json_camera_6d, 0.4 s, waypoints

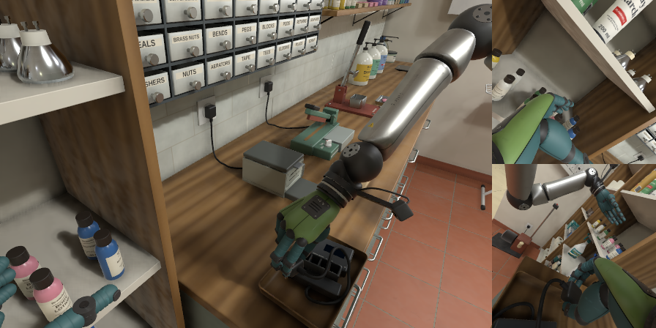R 84 182 517, -28 84 46, -73 12 -67, 31, tips 15 22 124, 23 68 125, 6 69 125, -10 42 56, -22 41 51. L -181 111 259, 22 -42 88, 98 12 -18, 96, tips 15 12 123, 21 -106 124, 4 -106 125, -13 -107 122, -28 -104 102. Camera 518, 3 -85 -53
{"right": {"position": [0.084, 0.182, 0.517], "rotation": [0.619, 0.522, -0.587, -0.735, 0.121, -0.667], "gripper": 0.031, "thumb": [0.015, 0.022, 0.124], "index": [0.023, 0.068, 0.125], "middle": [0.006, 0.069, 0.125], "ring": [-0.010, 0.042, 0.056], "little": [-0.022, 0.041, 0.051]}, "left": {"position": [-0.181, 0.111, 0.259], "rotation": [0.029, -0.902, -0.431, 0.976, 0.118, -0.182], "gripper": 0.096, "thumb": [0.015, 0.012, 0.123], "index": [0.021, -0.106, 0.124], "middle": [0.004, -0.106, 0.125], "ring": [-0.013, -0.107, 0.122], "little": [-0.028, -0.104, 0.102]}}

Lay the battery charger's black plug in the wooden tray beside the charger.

{"right": {"position": [0.085, 0.194, 0.523], "rotation": [0.617, 0.520, -0.591, -0.737, 0.119, -0.665], "gripper": 0.016, "thumb": [0.017, 0.044, 0.118], "index": [0.023, 0.057, 0.122], "middle": [0.005, 0.058, 0.121], "ring": [-0.011, 0.042, 0.056], "little": [-0.021, 0.040, 0.052]}, "left": {"position": [-0.181, 0.111, 0.259], "rotation": [0.028, -0.902, -0.431, 0.976, 0.118, -0.183], "gripper": 0.096, "thumb": [0.015, 0.012, 0.123], "index": [0.021, -0.106, 0.124], "middle": [0.004, -0.106, 0.125], "ring": [-0.013, -0.107, 0.122], "little": [-0.028, -0.104, 0.102]}}
